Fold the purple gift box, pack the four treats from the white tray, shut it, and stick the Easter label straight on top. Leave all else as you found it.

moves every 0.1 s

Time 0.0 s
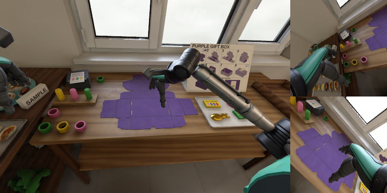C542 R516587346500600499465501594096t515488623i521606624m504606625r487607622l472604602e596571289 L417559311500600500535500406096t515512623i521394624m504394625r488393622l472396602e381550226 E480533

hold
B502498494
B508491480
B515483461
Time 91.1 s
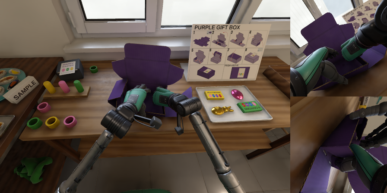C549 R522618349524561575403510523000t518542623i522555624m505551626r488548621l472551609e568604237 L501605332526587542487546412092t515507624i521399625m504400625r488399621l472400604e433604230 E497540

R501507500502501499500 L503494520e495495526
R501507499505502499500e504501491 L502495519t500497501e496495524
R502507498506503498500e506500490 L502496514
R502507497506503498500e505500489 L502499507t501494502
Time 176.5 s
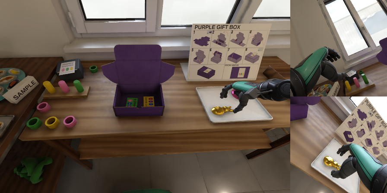C549 R590604330500600500482500598064t515507624i524586625m506586625r490540566l479539559e611581228 L392559302525552581504583445055t515488624i521418626m504418626r487417621l473415609e406573173 E497540

hold
R494513505
R489527509
R490537508
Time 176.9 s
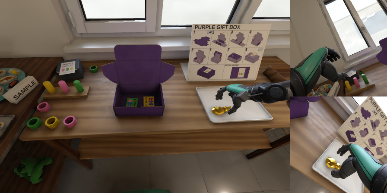C549 R587611332500600500482500598064t515507624i524586625m506586625r490540566l479539559e610582229 L392559302525552581504583445055t515488624i521418626m504418626r487417621l473415609e406573173 E497540

R494537505
R498529501
R500518500
R500508500
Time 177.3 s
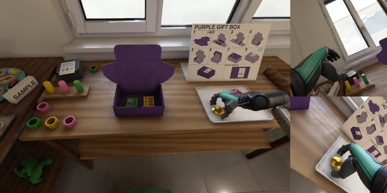C549 R586621333500600500482500598064t515507624i524586625m506586625r490540566l479539559e607585228 L392559302525552581504583445055t515488624i521418626m504418626r487417621l473415609e406573173 E497540

hold
Rt500501500
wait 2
Ri500499500
Rt501506500i500497500m500497500r500500499
Rt501510500i500495500m500495500r500500497l500500497
Rl501500497
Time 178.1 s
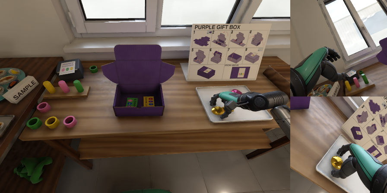C549 R586621333501600500482500598058t515510624i524583625m506584625r490540565l479539559e607585228 L392559302525552581504583445055t515488624i521418626m504418626r487417621l473415609e406573173 E497540

Rt500509500i500495500m500495500r500500497
Rt500508500i500495500m500495500r500500497l501501498
Rt500508499i500495499m500495499r500500497l500500498
Rt500508499i500495500m500495499r500500497l500500498
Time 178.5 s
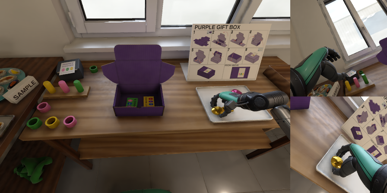C549 R586621333500600500482500598044t515518624i524577625m506578625r490540561l479540555e607585228 L392559302525552581504583445055t515488624i521418626m504418626r487417621l473415609e406573173 E497540

Rt500507499i500495500m500495500r500500497l500500498
Rl500501498
Rt500507499i499496499m500495499r500501498l500501498
Rt501508499i499496499m500495499l500501498
Rr499501498
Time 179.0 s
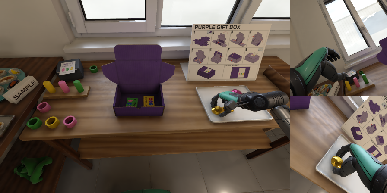C549 R586621333500600500482500598040t515520624i523574625m506575625r491541558l479541552e607585228 L392559302525552581504583445055t515488624i521418626m504418626r487417621l473415609e406573173 E497540

Ri500497500r499501499l500501499
hold
Rr500502499
R501500500
R501498500
R500495500
R500490500
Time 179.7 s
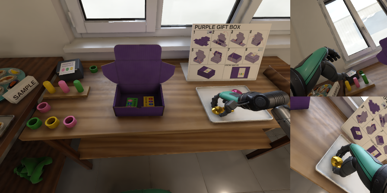C549 R586621333500600500482500598039t515520624i524574625m507575625r490543556l478542551e607585228 L392559302525553581504583445055t515488624i521418626m504418626r487417621l473415609e406573173 E497540

R500482500
R499474500500499500500
R496461500500495500500
R492453500500491500500
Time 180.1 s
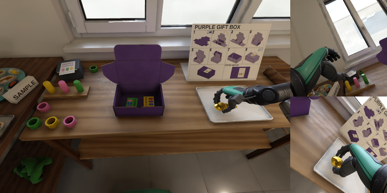C549 R585611333500600500479500598039t515520624i524574625m507575625r490543556l478542551e610582230 L392559302525552581504583445055t515488624i521418626m504418626r487417621l473415609e406573173 E497540

R480453500500485500500
R466462499499481500500
R455476499499479500500
R448487499500479501500e495500526
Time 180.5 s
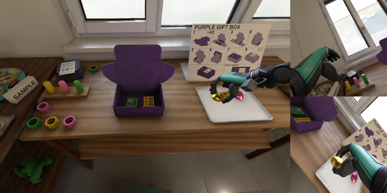C549 R573595333501600500456500590039t516520624i524574625m507575625r490543556l478542551e613577239 L392559302525552581504583445055t515488624i521418626m504418626r487417621l473415609e406573173 E497540

R445495499500479501500e490505526
R445497499500479500500e486506528
R445497500500480500500
R444498500500480501500
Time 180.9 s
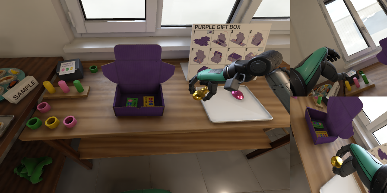C549 R551593332501600500432501574039t515520624i524574625m507575625r490543556l478542551e608579250 L392559302525553581504583445055t515488624i521418626m504418626r487417621l473415609e406573173 E497540

R444499500500479501500
R445498501500479501500
R445499501500479501500
R445500501500479501500t499508499
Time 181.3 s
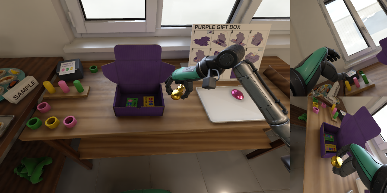C549 R529593332500600500414500551039t515520624i524574625m507575625r490543556l478542551e597581263 L392559302525553581504583445055t515488624i521418626m504418626r487417621l473415609e406573173 E497540

R445500501500480500500
R445500502500480500500
R445500502500480500500
R445501502500479501500
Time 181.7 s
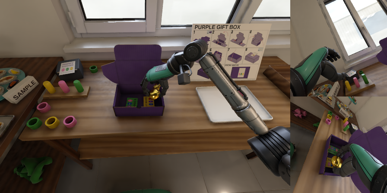C549 R506593333501600500403501524039t514520624i524574625m507575625r490543556l478542551e582580276 L392559302525553581504583445055t515488624i521418626m504418626r487417621l473415609e406573173 E497540

R449502501500479501500
R455506502500481501500
R466513503500488501500
R476518504500495501500
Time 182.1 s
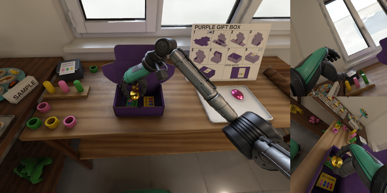C549 R488596333500600499400500498039t514520624i524574625m507575625r490543556l478542551e568578283 L393559302525553581504583445055t515488624i521418626m504418626r487417621l473415609e406573173 E497540

R488513503501499500500
Rt502508499
hold
R501500499
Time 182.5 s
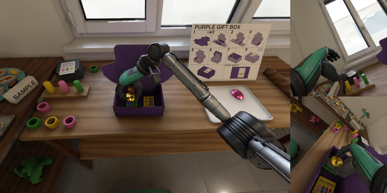C549 R484599334501600500400501497039t515520624i524574625m507575625r490543556l478542551e565578284 L392559302525553581504583445055t515488624i521418626m504418626r487417621l473415609e406573173 E497540

hold
R501508501
R501523502
R501536502
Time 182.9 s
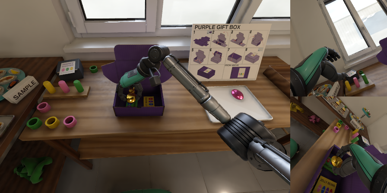C549 R485603334500600500400500497039t516520624i524574625m507575625r490543556l478542551e566579282 L392559302525552581504583445055t515488624i521418626m504418626r487417621l473415609e406573173 E497540

R501541501
R500534501
R500523500
R500511500t500504500i500498500m500498500
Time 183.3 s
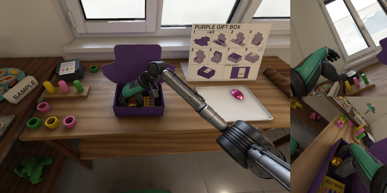C549 R485617335500600500400500497039t516520624i524574625m507575625r490543556l478542551e565583279 L392559302525553581504583445055t515488624i521418626m504418626r487417621l473415609e406573173 E497540

Rt499500500i500499500m500499500
Rt500499500i500501500m500501500
Rt500499500i500502500m500502500
Rt500498500i500503500m500503500
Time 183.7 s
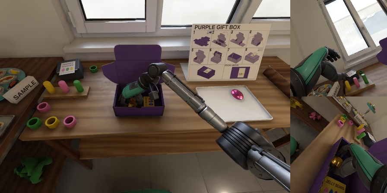C549 R485618335500600500400500497042t515518625i524574625m507576625r490543556l478542551e565583279 L392559302525552581504583445055t515488624i521418626m504418626r487417621l473415609e406573173 E497540

Rt500498500i500504500m500504500
Rt500496500i500506500m500505500
Rt500497500i500507500m500505500
Rm500504500
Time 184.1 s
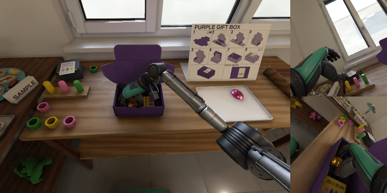C549 R485618335500600500400500497049t515515625i524578625m506580625r490543556l478542551e565583279 L392559302525552581504583445055t515488624i521418626m504418626r487417621l473415609e406573173 E497540

Ri500505501
Rm500502501
hold
Rm500498500
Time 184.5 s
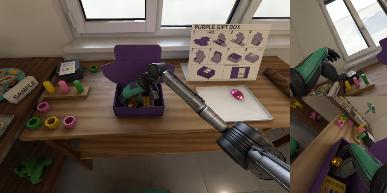C549 R485618335500600500400500497053t515514625i524581626m507583626r490543556l478542551e565583279 L392559302525552581504583445055t515488624i521418626m504418626r487417621l473415609e406573173 E497540

Ri500501500m500497500r500499501l500499501
Ri500500499m500497500
R500498500m500497500
R500486500i500499500
R500471500t500496500i500502501m500501500r500500502l501500502
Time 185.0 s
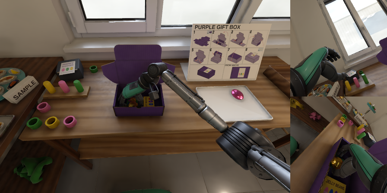C549 R485616334500600500400500497051t515514625i524581625m506580626r490542557l478541552e566583279 L392559302525553581504583445055t515488624i521418626m504418626r487417621l473415609e406573173 E497540

R503461500t500491500i500508501m500509500r500498503
R508459499t500486500i500513500m500515500r500499506l501499505
R522459499500502500500t500488500i500512500m500513500r500500504
R536462501500505500500r500500504l500500503
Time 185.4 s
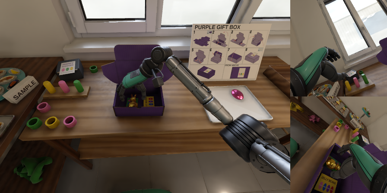C549 R489600334500600501400500498076t515502625i524593626m507593626r490541562l479540556e569579282 L393559302525552581504583445055t515488624i521418626m504418626r487417621l473415609e406573173 E497540

R549474502499510500500l500500502
R556487503499514500500r500500502l500500502
R560496503499517500500r500500502
R560498504500517500500
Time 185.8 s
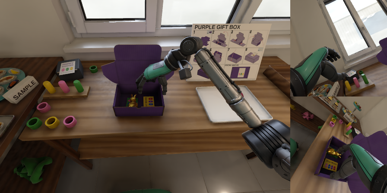C549 R510593336500600500401500516082t515499625i524596626m507595626r490541565l479540559e583579277 L392559302525552581504583445055t515488624i521418626m504418626r487417621l473415609e406573173 E497540

R560499504500517500500l500499501
R560499505500517500500
R560500506500517499500
R560500508499517499500e526496476
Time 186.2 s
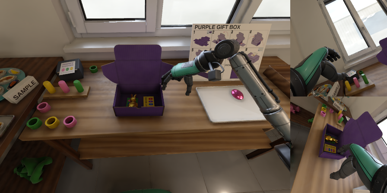C549 R534593338500600501408500539082t515499625i524596626m507595626r490540566l478539560e598578266 L392559302525552581504583445055t515488624i521418626m504418626r487417621l473415609e406573173 E497540

R560501509500517500500
R559501510500517500500
R559501510500517499500
R559501510500517499500
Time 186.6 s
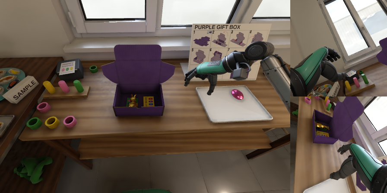C549 R558593342500600500420500560082t515499625i524596626m507595626r490540566l478539560e607575257 L392559302525552581504583445055t515488624i521418626m504418626r487417621l473415609e406573173 E497540

R559501510500517500500
R559501511500517500500
R559501511500517499500
R559501510500518499500
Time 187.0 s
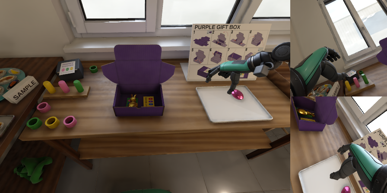C549 R583594347500600500437500578082t515499625i524596626m507595626r490540566l478539560e612572252 L392559302525552581504583445055t515488624i521418626m504418626r487417621l473415609e406573173 E497540

R559501510500518500500
R559501510500517500500
R560502511500517499500
R558503511500517499500
